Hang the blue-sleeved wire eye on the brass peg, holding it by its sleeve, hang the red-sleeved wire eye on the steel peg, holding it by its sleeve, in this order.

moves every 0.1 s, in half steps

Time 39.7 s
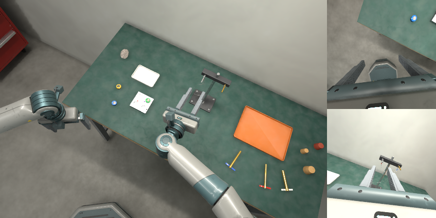C568 R544689347548517586586474457045e564660223 L414727317500600500599500511128e340674277

R479492463e501494492
Re497496500
hold
hold
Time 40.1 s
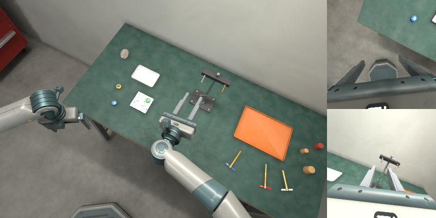C568 R541688340549517586586474456045e565660221 L414728317500600500599500511128e340674277

hold
hold
hold
hold
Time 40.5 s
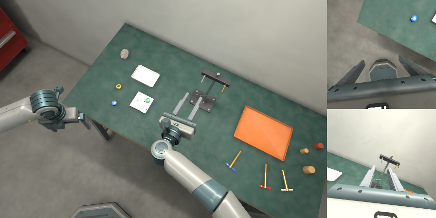C568 R541688340549517586586474456045e564660221 L414727317500600500599500511128e340674277

hold
hold
hold
